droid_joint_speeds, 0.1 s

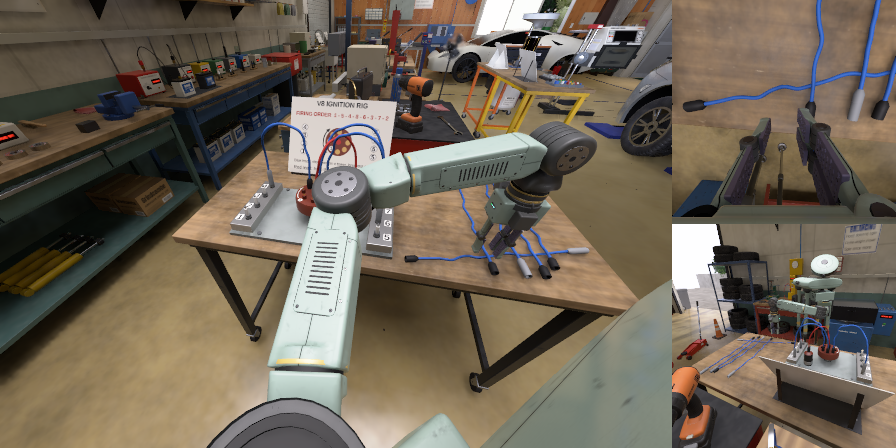R joints 31 102 79 85 81 102 -82, 386 -539 949, 4 -2 -100, -58 -82 -1, 33. Torso joints 614. Base. Head -29 41. Camera 230 -40 1351, 66 -36 -66, -48 -88 0

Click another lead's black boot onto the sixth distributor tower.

[0.50, -0.08, 0.12, -0.87, -0.41, 0.22, 0.42, 0.72, 0.006, 0.000, 0.000, 0.00, 0.00, 0.00]
